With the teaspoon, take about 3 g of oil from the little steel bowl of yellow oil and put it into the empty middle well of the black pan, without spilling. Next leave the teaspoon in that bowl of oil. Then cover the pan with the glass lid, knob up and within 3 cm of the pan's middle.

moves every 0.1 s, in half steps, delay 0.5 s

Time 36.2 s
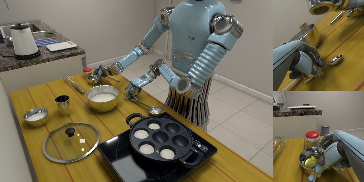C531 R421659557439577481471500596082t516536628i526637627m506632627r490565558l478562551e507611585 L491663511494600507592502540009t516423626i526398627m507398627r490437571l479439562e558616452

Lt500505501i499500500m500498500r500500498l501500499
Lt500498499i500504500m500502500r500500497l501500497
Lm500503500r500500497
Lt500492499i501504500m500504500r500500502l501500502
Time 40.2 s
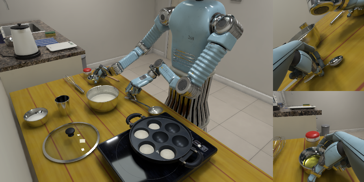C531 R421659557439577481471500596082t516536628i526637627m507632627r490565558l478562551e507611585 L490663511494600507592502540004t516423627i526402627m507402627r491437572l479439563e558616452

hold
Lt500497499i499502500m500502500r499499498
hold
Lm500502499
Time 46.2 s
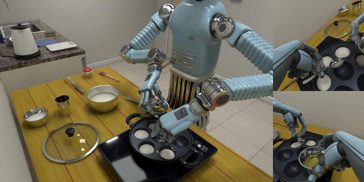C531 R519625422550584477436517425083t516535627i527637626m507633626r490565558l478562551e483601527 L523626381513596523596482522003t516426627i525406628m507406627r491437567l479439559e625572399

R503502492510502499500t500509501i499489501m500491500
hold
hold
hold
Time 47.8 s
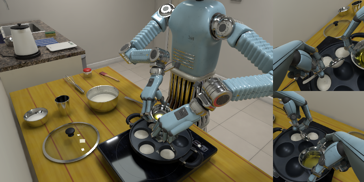C531 R520627418550586494436533431083t516535627i527637627m507632627r490565558l478562551e485594511 L523626381512596524596482522003t516426627i525406628m507406627r491437567l479439559e625572399

R500500497501498499500
R500500492503498500500 L499498501
R498500483506500500500 L499500501497500500500
R498502477510500499500 L498500504494500500500
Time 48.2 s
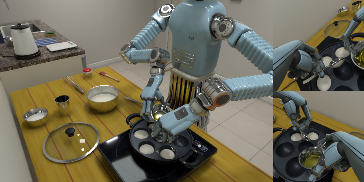C531 R520627418550586494436533431083t516535627i527637627m507632627r490565558l478562551e485594511 L523626381512596524596482522003t516426627i525406628m507406627r491437567l479439559e625572399

R498500474510500499500 L498500504494500500500
R497500473510500499500 L498500504496502501500
R497500473508498500500 L498500504496502501500
R497502473508498500500 L498498504494500500500
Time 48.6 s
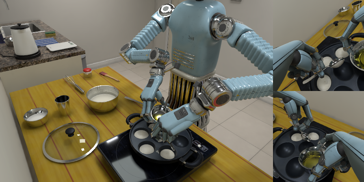C531 R520627415551586497436536431083t516535627i527637627m507632627r490565558l478562551e485593509 L523626381513597522596482522003t516426627i525406628m507406627r491437567l479439559e625572399

R497500473510500499500 L498498504
R497500473510500499500 L497498503496500501500
R498502474508500500500 L497500503491500502500
R500500476506500500500 L498502504487500501500
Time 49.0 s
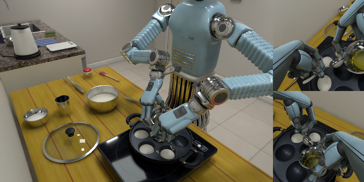C531 R519628410551586504437541434083t516535627i527637627m507632627r490565558l478562551e488589501 L522626381512597519596484522003t516426627i525406628m507406627r491437567l479439559e625572400

R499498479503500500500 L501504507484502501500
R498498483 L500504508479502501500
R499498490 L498506507477500499500
R499498496 L498508507480500496500
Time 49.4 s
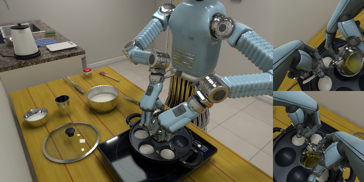C531 R519628403552585511438547437083t516535627i527637627m507632627r490565558l478562551e492585494 L522626381512598513596486524003t516426627i525406628m507406627r491437567l479439559e626572400

L500506506486500497500
L500502503
hold
hold
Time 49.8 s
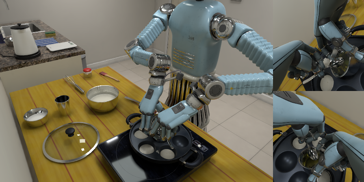C531 R519628400552584512438547437083t516535627i527637627m507632627r490565558l478562551e494583490 L522627382512599499596489525003t516426627i525406628m507406627r491437567l479439559e627573400

hold
hold
hold
hold
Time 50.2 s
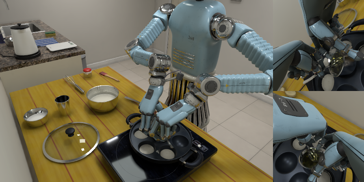C531 R519628400552585512438547437083t516535627i527637627m507632627r490565558l478562551e494583490 L522628382513599493596489526003t516426627i525406628m507406627r491437567l479439559e627574401

L500500500504500499500
L499502499509500498500
L499504499514500498500
L499506499517498498500
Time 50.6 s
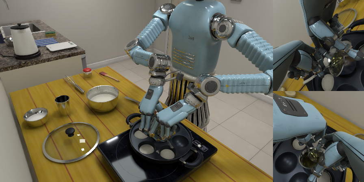C531 R519628400552585512438547437083t516535627i527637627m507632627r490565558l478562551e494583490 L522628382513599493596489525003t516426627i525406628m507406627r491437567l479439559e627574401

L500506497519498497500
L500506497519498497500
L500502497517498498500
R500500503 L501498499517500498500
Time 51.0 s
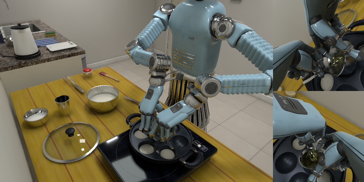C531 R519628400552585512438547437083t516535627i527637627m507632627r490565558l478562551e494583490 L522629382515599500596486525003t516426627i525406628m507406627r491437567l479439559e626573400

R500500506 L500492500514500501500
R501500510 L499488499511500503500
R501498516e490498509 L500488500507500502500
R502498523 L500492500506500500500
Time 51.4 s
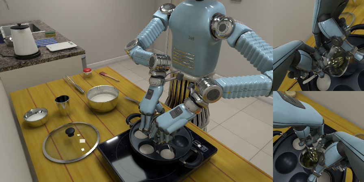C531 R519628400552585512438547437083t516535627i527637627m507632627r490565558l478562551e494583490 L522630382517597515595480523003t516426627i525406628m507406627r491437567l479439559e623574399

R502498531 L500496500
R503500536
R503500536 L501500499
R501498534 L501502499t500503500i500499500m500499500r500500505l501500504
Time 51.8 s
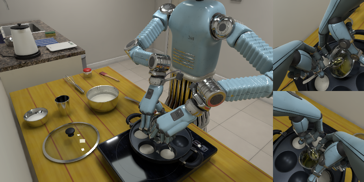C531 R519628402552585512438547437083t516535627i527637627m507632627r490565558l478562551e493583492 L522628382516596523595479521003t516426626i525406628m507406627r491437567l479439559e622573399

R501498521 L500502500
hold
L500500500
hold
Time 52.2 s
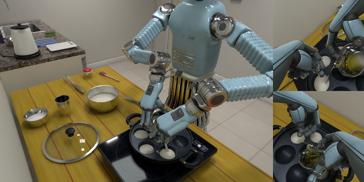C531 R519628410552585512438547437083t516535627i527637627m507632627r490565558l478562551e490586497 L522628382516596524595479521000t516423626i525408627m507407627r491437567l479439559e622573399

hold
Lt500502502m500501500r500500499l500500499
Lt500503501r500500497l500500498
Ll501500497
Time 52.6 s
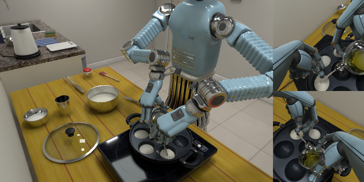C531 R519628412552585512438547437083t516535627i527637627m507632627r490565558l478562551e488587499 L522628382516596524595479521003t516426626i525407627m507406627r491437572l480439563e622573399

Lt500501500r499500497l501500497
hold
Lr499499498
hold
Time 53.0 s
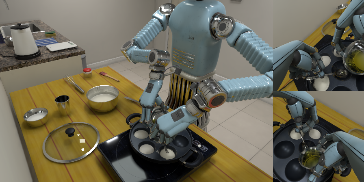C531 R519628412552585512438547437083t516535627i527637627m507632627r490565558l478562551e488586499 L522628382516596524595479521005t516429627i525407627m507407627r491437570l479439561e622574399

hold
hold
hold
Lr500500499
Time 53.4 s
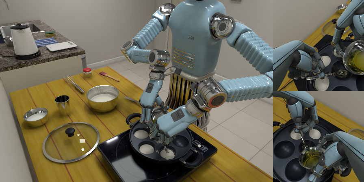C531 R519628412552585512438547437083t516535627i527637627m507632627r490565558l478562551e488586498 L522628382516596524595479521005t516428627i525407627m507407627r490438568l479439559e622574399

hold
hold
hold
hold
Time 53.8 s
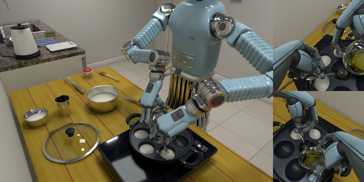C531 R519628412552585512438547437083t516535627i527637627m507632627r490565558l478562551e488586498 L522628382516596524595479521005t516429627i525407627m507407627r490437567l479439559e622573399

hold
hold
hold
hold
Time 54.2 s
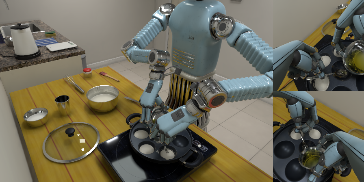C531 R519628412552585512438547437083t516535627i527637627m507632627r490565558l478562551e488586498 L522628382516596524595479521005t516429627i525407627m507407627r491437567l479439559e622573399

hold
hold
hold
hold
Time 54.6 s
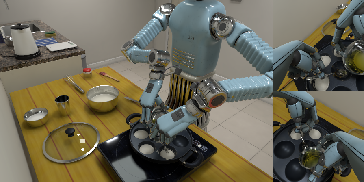C531 R519628412552585512438547437083t516535627i527637627m507632627r490565558l478562551e488586498 L522628382516596524595479521005t516429627i525407627m507407627r491437567l479439559e622573399

hold
hold
hold
hold
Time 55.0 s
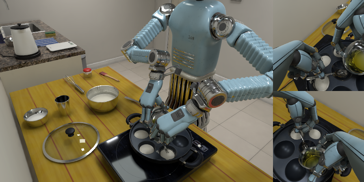C531 R519628412552585512438547437083t516535627i527637627m507632627r490565558l478562551e488586499 L522628382516596524595479521005t516429627i525407627m507407627r491437567l479439559e622573399

hold
hold
hold
hold
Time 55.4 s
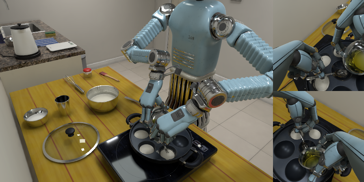C531 R519628412552585512438547437083t516535627i527637627m507632627r490565558l478562551e488586499 L522628382516596524595479521005t516429627i525407627m507407627r491437567l479439559e622573399

hold
hold
hold
hold
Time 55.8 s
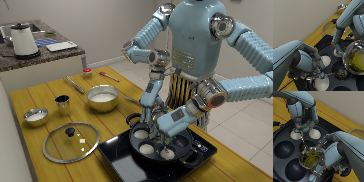C531 R519628412552585512438547437083t516535627i527637627m507632627r490565558l478562551e488586499 L522628382516596524595479521005t516429627i525407627m507407627r491437567l479439559e622573399

hold
hold
hold
hold
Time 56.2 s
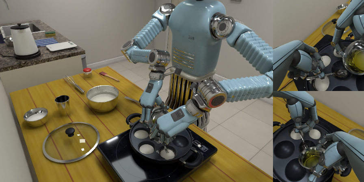C531 R519628412552585512438547437083t516535627i527637627m507632627r490565558l478562551e488586498 L522628382516596524595479521005t516429627i525407627m507407627r491437567l479439559e622573399

hold
hold
hold
hold
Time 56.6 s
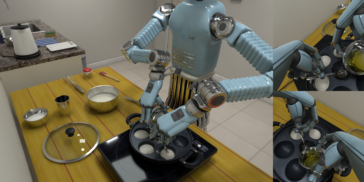C531 R519628412552585512438547437083t516535627i527637627m507632627r490565558l478562551e488586498 L522628382516596524595479521005t516429627i525407627m507407627r491437567l479439559e622573399

hold
hold
hold
hold
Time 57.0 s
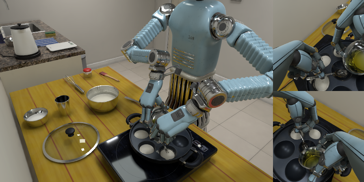C531 R519628412552585512438547437083t516535627i527637627m507632627r490565558l478562551e488586498 L522628382516596524595479521005t516429627i525407627m507407627r491437567l479439559e622573399

hold
hold
hold
hold
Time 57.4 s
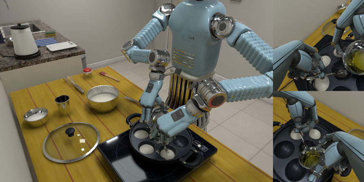C531 R519628412552585512438547437083t516535627i527637627m507632627r490565558l478562551e488586498 L522628382516596524595479521005t516429627i525407627m507407627r491437567l479439559e622573399

hold
hold
hold
hold
